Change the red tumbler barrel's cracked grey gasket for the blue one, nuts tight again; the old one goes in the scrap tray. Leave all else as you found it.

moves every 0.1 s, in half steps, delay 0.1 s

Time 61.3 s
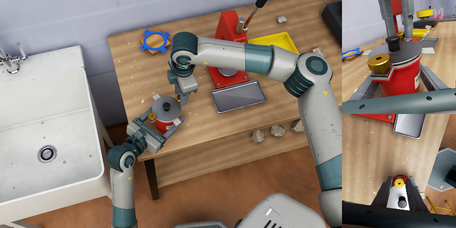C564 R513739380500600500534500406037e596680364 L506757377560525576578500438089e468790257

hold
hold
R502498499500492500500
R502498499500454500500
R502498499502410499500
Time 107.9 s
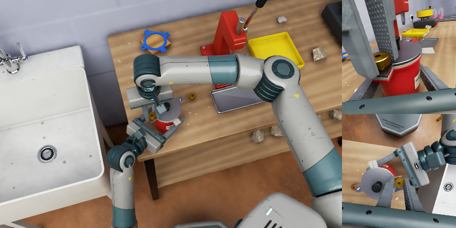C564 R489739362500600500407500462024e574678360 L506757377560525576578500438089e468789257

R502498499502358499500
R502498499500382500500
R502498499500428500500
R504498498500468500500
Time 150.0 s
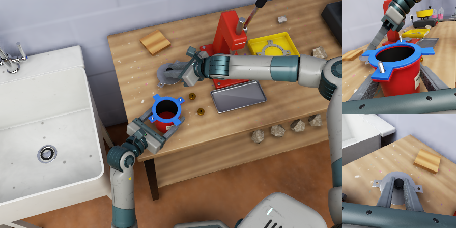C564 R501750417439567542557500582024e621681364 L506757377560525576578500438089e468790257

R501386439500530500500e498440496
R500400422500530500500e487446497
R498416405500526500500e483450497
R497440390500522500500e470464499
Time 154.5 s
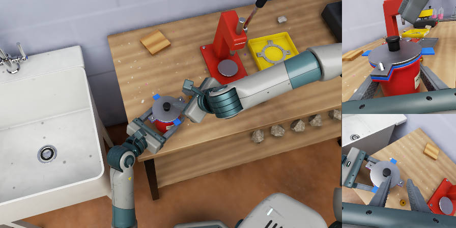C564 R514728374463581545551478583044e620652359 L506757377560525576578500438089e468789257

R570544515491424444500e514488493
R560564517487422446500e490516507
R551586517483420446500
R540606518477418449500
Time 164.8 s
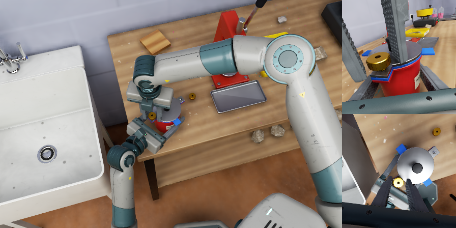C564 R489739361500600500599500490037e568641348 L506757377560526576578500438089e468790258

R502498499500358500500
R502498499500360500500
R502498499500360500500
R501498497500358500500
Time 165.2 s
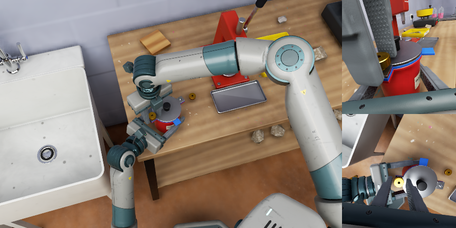C564 R489739362500600500574500567037e570648353 L506757377560526576578500438089e468790258

R503498496500358500500e510536515
R503500496500358500500
R504498498500358500500
R502500499500358500500
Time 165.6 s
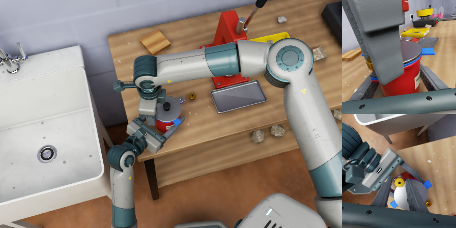C564 R489739361500600500500500600037e572654355 L506757377560526576578500438089e468789258

R502498499500358500500e504528509
R502498499500358500500
R501498497500358500500
R503500496500358500500
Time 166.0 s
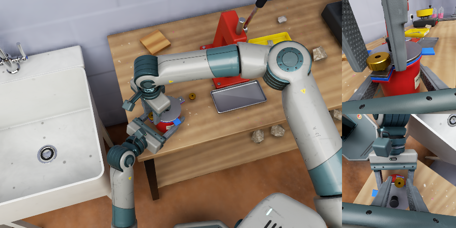C564 R489739362500600500426500567037e573659357 L506757377560526576578500438089e468789258

R504498498500360500500
R504498498500360500500
R502498499500358500500
R501498497502358499500e495520503
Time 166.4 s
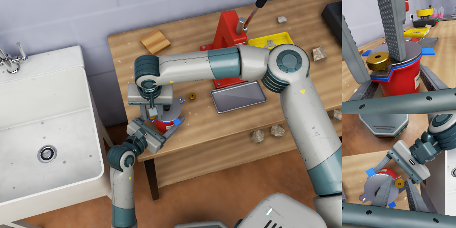C564 R489739362499600500400499490037e574664358 L506757377560526576578500438089e468789258

R501498497502358499500
R501498497502358499500
R504498498500376500500
R504498498500418500500
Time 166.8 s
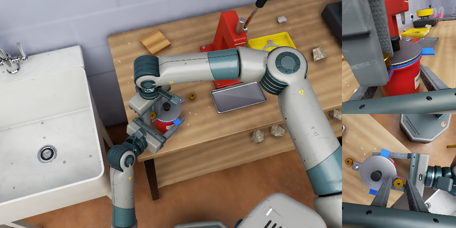C564 R489739362500600500441500420037e574667359 L506757377560526576578500438089e468789258

hold
hold
R502498499500498500463
hold
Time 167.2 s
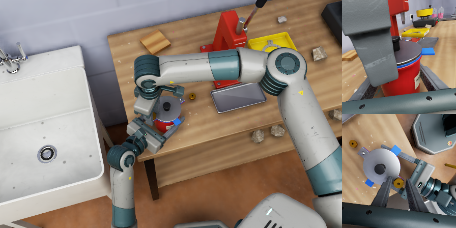C564 R489739362500600500463500407025e574669359 L506757377560526576578500438089e468789258

R501498497500500500500
hold
R501498497500518500500
R503498496500560500500
R503498496500602500500e498482496
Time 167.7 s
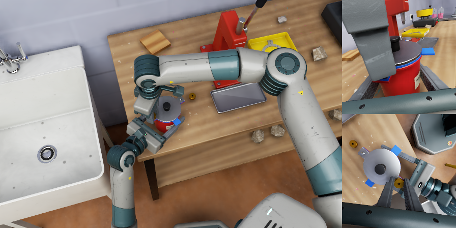C564 R489739362500600500461500408025e574669359 L506757377560526576578500438089e468789258

R503498496500628500500
R501498497500638500500
R502498499500640500500
R504498498500642500500
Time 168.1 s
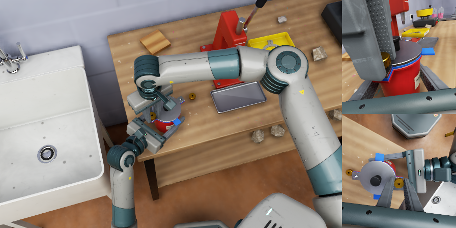C564 R489739362500600500413500451025e574666359 L506757377560526576578500438089e468789258

R504498498500642500500
R504498498500642500500
R504498498500642500500e495478494
R504498498500642500500
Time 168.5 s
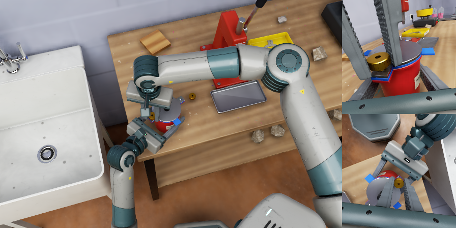C564 R489739362500600500409500542025e573661358 L506757377560526576578500438089e468790258

R505498497500642500500
R505498497500642500500
R505498497500642500500e493470490
R505498497500642500500
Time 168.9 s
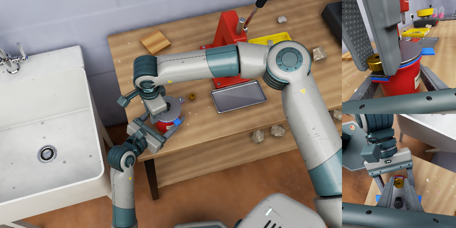C564 R489739362500600500460500592025e573658357 L506757377560526576579500438089e468789258

R505498497500642500500
R505498497500642500500
R505498497500642500500
R505498496500642500500e488468484
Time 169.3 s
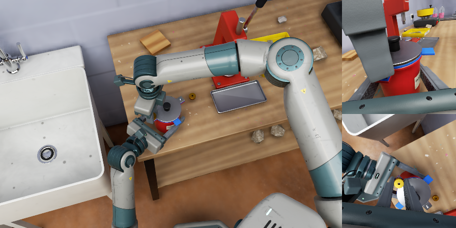C564 R489739362500600500541500591025e572653355 L506757377559526576579500438089e468789257

R505498496500642500500
R505498496500642500500
R505498496498642501500e482460478
R505498496498642501500
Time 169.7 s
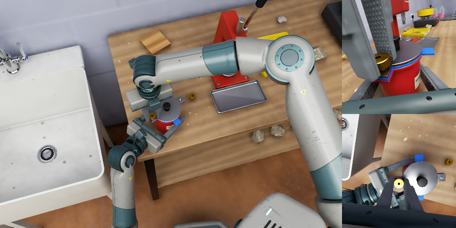C564 R489739362500600501595500530025e570647352 L506757377559526576579500438089e468790257

R504498494500642500500
R504498494500642500500
R502498495500642500500
R502498495500626500500
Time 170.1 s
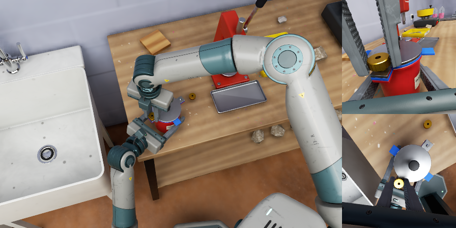C564 R489739362500600500586500449025e567639347 L506757377560526576579500438089e468789257

R502498495500582500500
R502498495500540500500
hold
hold
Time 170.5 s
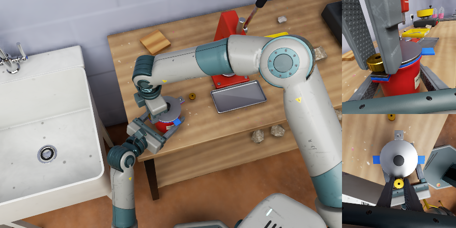C564 R489739362500600500546500411025e564634343 L506757377560526576579500438089e468789257

hold
R503498496500498500512
hold
hold
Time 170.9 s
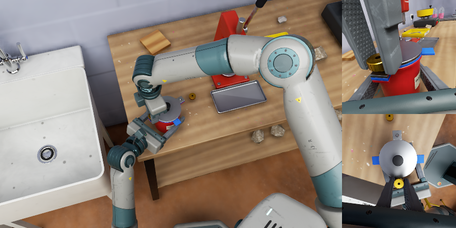C564 R489739362500600500544500410027e564634343 L506757377560526576579500438089e468789257

hold
R502498499500498500500
R501498497500462500500
R501498497500418500500
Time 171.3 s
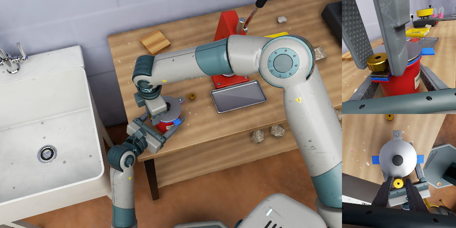C564 R489739362500600500546500411037e564634343 L506757377560526576578500438089e468789258

R502498499500380500500
R502498499500366500500
R502498499500360500500
R502498499500358500500
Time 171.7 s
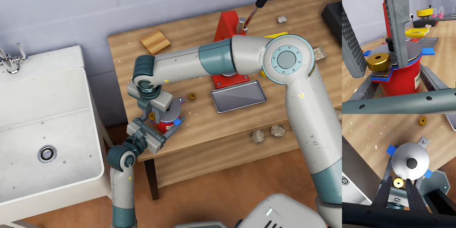C564 R489739362500600500591500459037e567640347 L506757377560526576578500438089e468789258

R504498498500358500500
R504498498500358500500
R501498497500358500500
R502498499500358500500e511536517
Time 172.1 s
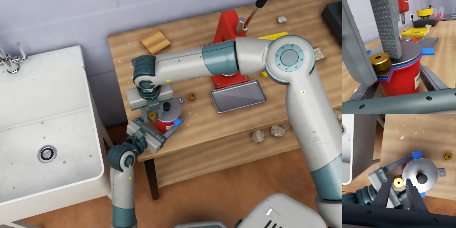C564 R489739362500600500586500550037e571649353 L506757377560526576578500438089e468789258

R501498497500360500500
R503498496500360500500
R503500496500358500500
R502498499500358500500
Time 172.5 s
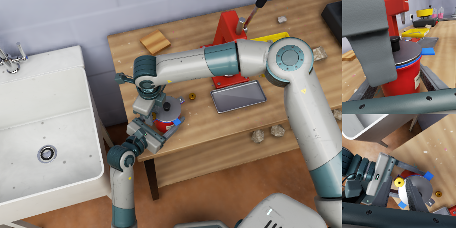C564 R489739361500600500531500595037e572653355 L506757377560526576578500438089e468789258

R502498499500358500500
R502498499500358500500
R504498498500358500500e502528508
R503498496500358500500
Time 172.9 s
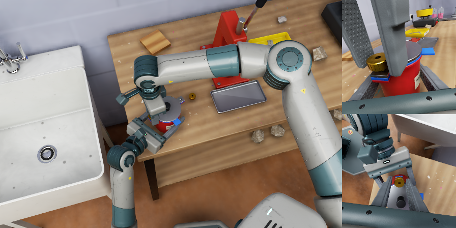C564 R489739362500600500450500587037e573659357 L506757377560526576578500438089e468789258

R502498499500358500500
R501498497500358500500
R501498497500358500500
R504500498500358500500
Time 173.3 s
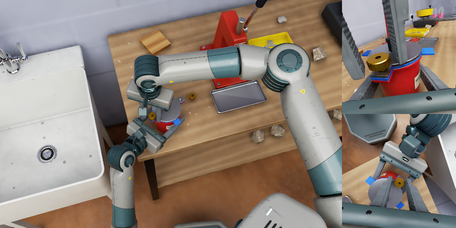C564 R489739362500600500402500521037e574663358 L506757377560526576578500438089e468789258

R504498498500358500500
R504500498502358499500e495518503
R501498497502358499500
R501498497502362499500
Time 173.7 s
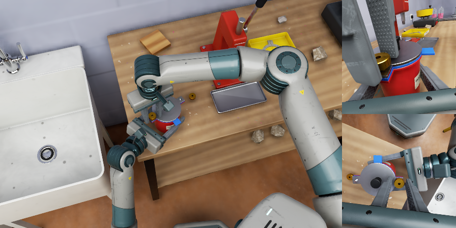C564 R489739362500600500419500441037e574667359 L506757377560526576578500438089e468789258

R502498499500396500500
R502498499500442500500
hold
R504498498500494500463
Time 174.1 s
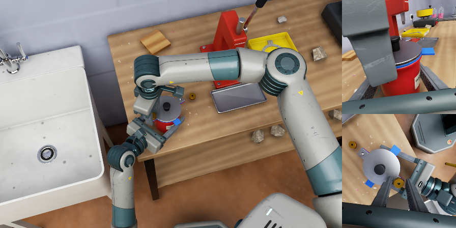C564 R489739362500600500463500407037e574669359 L506757377560526576578500438089e468789258

hold
hold
hold
R501498497500504500500
R501498497500538500500
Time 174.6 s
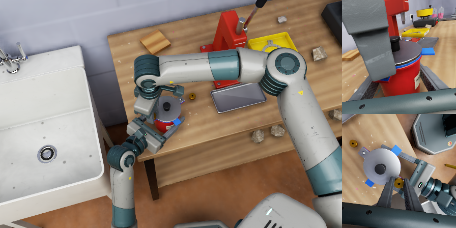C564 R489739362500600500463500407024e574669359 L506757377560526576578500438089e468789258

R501498497500582500500
R503498496500618500500
R503498496500636500500e498480496
R504498498500640500500
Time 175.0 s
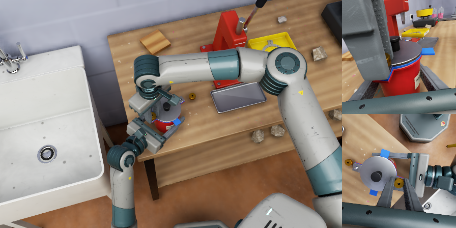C564 R489739362500600500425500434024e574668359 L506757377560526576578500438089e468789258

R504498498500642500500
R504498498500642500500
R504498498500642500500
R504498498500642500500
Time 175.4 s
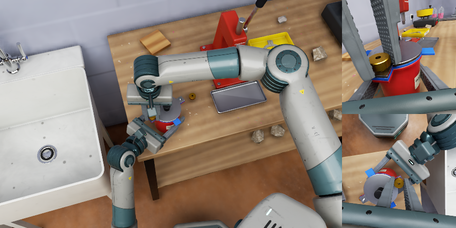C564 R489739362500600500401500512024e574664358 L506757377560526576578500438089e468789258

R504498498500642500500e494474492
R504498498500642500500
R505498497500642500500
R505498497500642500500
